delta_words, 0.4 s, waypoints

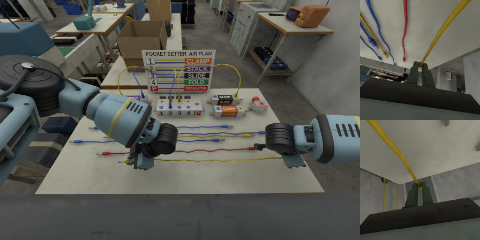R 450 471 179, 72 69 -4, 8 -3 100, 12. L -190 470 170, -71 70 -6, 11 3 -99, 11. Base. Head 0 52. Camera 1334, 0 79 61, 100 0 0

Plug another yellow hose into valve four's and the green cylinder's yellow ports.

R left 2 up 92 away 24 tipaway 7 cw 22 tipleft 8 close 12 L right 2 up 92 away 19 tipaway 7 ccw 21 tipright 8 close 11 B500500500
